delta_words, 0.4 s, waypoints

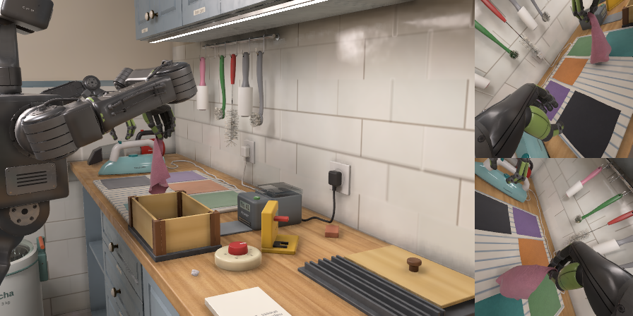R -249 184 1499, 28 96 5, 32 -14 94, 0, tips 16 46 121, 21 57 125, 4 57 124, -12 53 122, -28 55 110. L -443 216 1755, 4 100 1, -100 4 5, 30, tips 15 -24 124, 21 -69 125, 4 -70 125, -12 -70 122, -28 -72 109. Base. Camera 406, 0 17 99, 100 1 0

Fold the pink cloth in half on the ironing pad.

R left 40 down 13 away 20 tipaway 1 ccw 2 tipleft 1t501511495i499489496m501498499r500500500l500500500 L right 0 open 1t500500500i500500500m500500500r500499500l500500500 B500500500
